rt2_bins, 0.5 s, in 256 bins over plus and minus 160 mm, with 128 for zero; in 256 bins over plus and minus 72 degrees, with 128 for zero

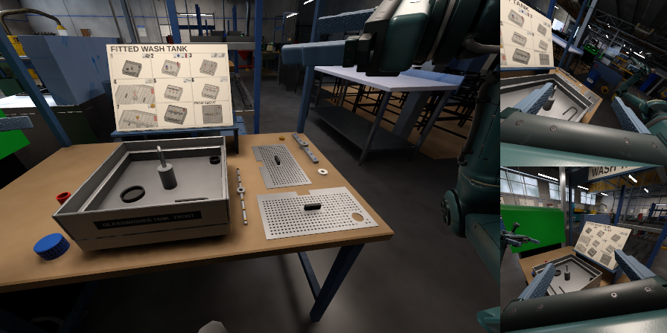R 411 -151 428, 72 70 -7, 68 -67 28, 110. L 435 300 322, 42 -91 -7, -87 -42 25, 110. Base. Head -10 34. Camera 117 -15 425, 82 -14 -56, -17 -99 0

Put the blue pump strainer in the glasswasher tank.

0 128 128 128 128 128 128 0 128 128 128 128 128 128 0 138 140 125 128 128
